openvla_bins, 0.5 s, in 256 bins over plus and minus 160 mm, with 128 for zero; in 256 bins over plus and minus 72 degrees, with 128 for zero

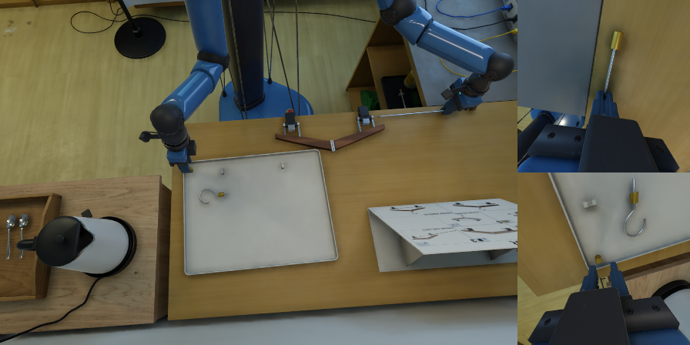R -228 -24 884, -3 47 88, 4 88 -47, 25. L 660 -219 990, 2 32 95, 9 94 -32, 4. Base. Camera 897, -2 -32 -95

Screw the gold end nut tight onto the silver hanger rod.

128 130 136 133 129 128 67 128 128 128 128 128 128 0 128 128 128
